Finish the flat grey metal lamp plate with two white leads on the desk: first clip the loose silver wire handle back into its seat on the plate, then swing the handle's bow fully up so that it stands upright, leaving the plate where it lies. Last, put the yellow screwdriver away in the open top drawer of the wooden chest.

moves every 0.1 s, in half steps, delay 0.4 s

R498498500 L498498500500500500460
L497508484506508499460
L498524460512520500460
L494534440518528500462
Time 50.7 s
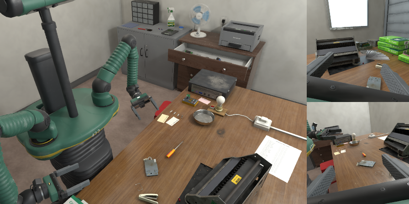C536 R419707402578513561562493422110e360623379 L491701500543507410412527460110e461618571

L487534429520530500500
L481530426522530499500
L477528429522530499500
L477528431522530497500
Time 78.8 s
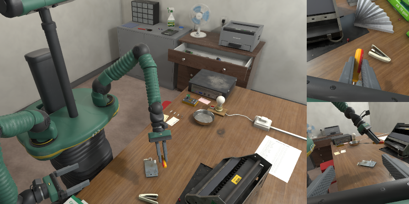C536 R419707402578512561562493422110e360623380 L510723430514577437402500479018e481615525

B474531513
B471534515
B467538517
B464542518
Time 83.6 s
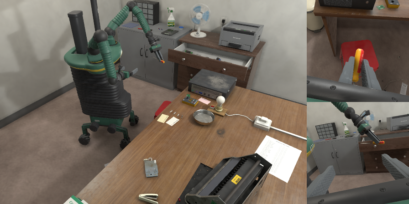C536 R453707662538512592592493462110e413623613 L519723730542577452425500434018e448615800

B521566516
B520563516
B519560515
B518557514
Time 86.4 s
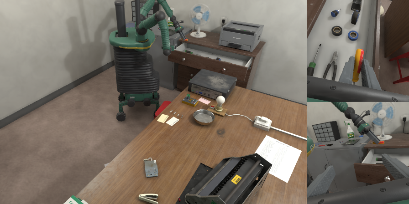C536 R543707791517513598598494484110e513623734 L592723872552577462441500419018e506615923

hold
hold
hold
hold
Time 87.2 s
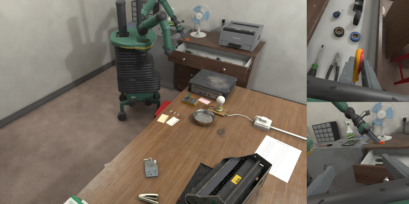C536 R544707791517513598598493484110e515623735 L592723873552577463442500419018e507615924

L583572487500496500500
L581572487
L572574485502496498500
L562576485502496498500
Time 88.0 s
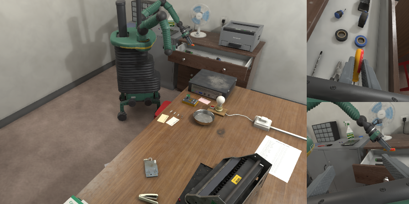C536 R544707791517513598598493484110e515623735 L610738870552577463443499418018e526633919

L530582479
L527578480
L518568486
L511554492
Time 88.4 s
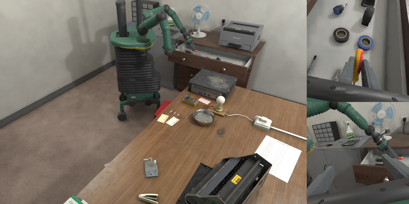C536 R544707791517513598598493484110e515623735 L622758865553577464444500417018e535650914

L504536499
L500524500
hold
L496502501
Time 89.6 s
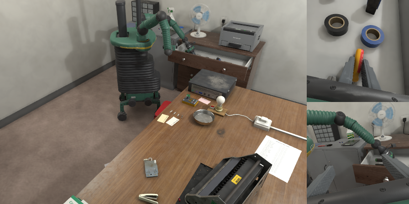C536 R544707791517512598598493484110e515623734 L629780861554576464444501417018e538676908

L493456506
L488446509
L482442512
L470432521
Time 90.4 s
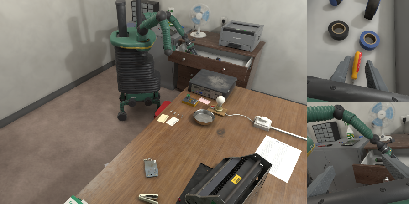C536 R544707791517512598598493484110e515623734 L627770862554577465445501417036e538663910

L443420539
L443420539
L443420539
L442418537
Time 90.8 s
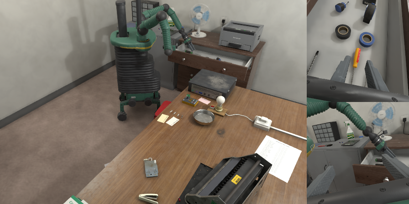C536 R544707791517512598598493484110e515623734 L618756868554577465445500417036e532644916

L446424536
L466452523500502500500
L488480509
hold
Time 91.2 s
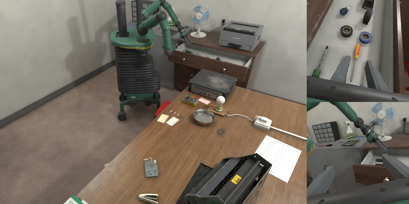C536 R544707791517512598598493484110e515623734 L605738877554577465445500416036e519628924

hold
hold
hold
hold
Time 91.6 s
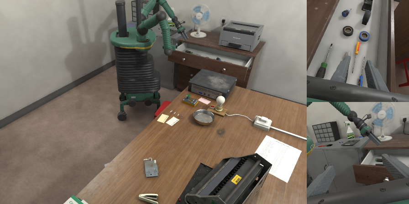C536 R543707791517512598598493484110e515623734 L597728882554577465445501417036e509622930

hold
hold
hold
hold
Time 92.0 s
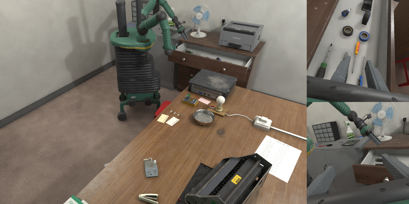C536 R544707791517513598598493484110e515623735 L598728882553577465444500417036e509622930

hold
hold
hold
hold
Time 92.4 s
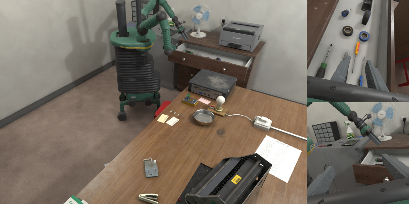C536 R544707791517513598598493484110e515623735 L598728882553577464444500417036e509622931

hold
hold
hold
hold
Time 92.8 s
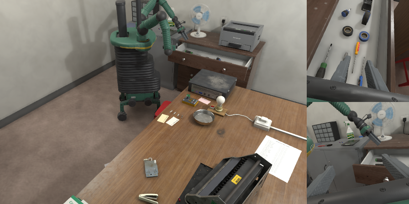C536 R544707791517513598598493484110e515623735 L598728882553577464444500417036e509622931

done
